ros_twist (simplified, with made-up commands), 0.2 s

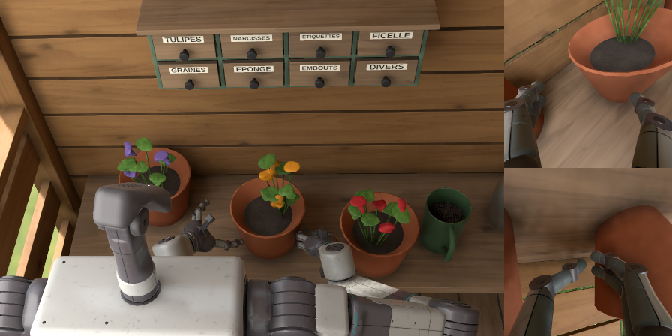R 540 -312 693, 73 25 -64, -23 97 11, 6, tips 0 -11 144, 12 12 145, -12 12 146. L 542 -64 742, 72 -44 -54, -64 -71 -29, 125, tips 0 71 145, 12 -71 146, -12 -71 146. Camera -469 -264 2260, 62 6 -78, 3 -100 -5

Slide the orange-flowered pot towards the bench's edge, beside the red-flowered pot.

right_twist: {linear: {x: 0.171, y: -0.016, z: -0.110}, angular: {x: -0.15, y: -0.35, z: -0.27}}
right_gripper: {position: 0.004}
right_thumb: {thumb_x: 0.000, thumb_y: -0.006, thumb_z: 0.004}
right_index: {index_x: 0.000, index_y: 0.006, index_z: 0.004}
right_middle: {middle_x: 0.000, middle_y: 0.005, middle_z: 0.005}
left_twist: {linear: {x: 0.008, y: -0.029, z: -0.005}, angular: {x: -0.19, y: 0.35, z: -0.10}}
left_gripper: {position: 0.125}
left_thumb: {thumb_x: 0.000, thumb_y: 0.000, thumb_z: 0.000}
left_index: {index_x: 0.000, index_y: 0.000, index_z: 0.000}
left_middle: {middle_x: 0.000, middle_y: 0.000, middle_z: 0.000}
